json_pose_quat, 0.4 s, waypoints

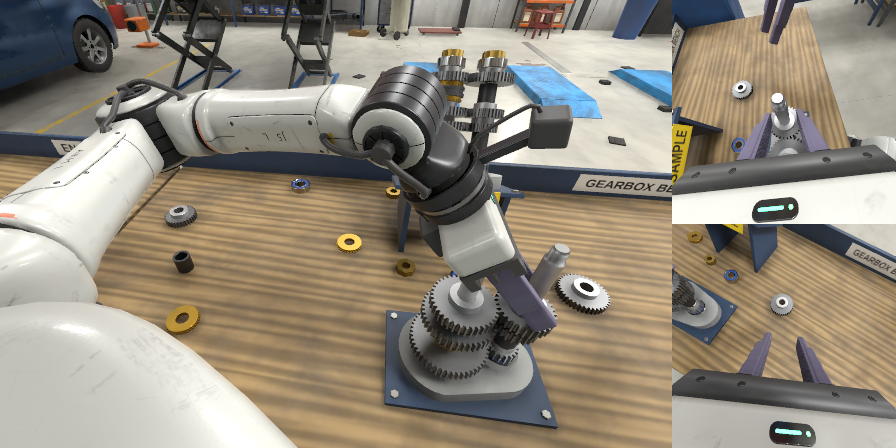R 593 -175 145, 33 45 -83, 81 -58 0, 47. L 446 33 159, 36 -55 -75, -84 -54 0, 45. Base. Head 40 40. Camera 135 55 455, 58 49 -64, 65 -76 0
{"right": {"position": [0.593, -0.175, 0.145], "rotation": [0.133, -0.850, -0.438, -0.260], "gripper": 0.047}, "left": {"position": [0.446, 0.033, 0.159], "rotation": [0.167, 0.821, -0.450, 0.308], "gripper": 0.045}, "base": [0.000, 0.000, 0.000], "head": [0.701, 0.701]}

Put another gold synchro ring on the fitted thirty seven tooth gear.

{"right": {"position": [0.593, -0.175, 0.146]}, "left": {"position": [0.375, 0.158, 0.196], "rotation": [0.157, 0.827, -0.462, 0.279], "gripper": 0.066}}
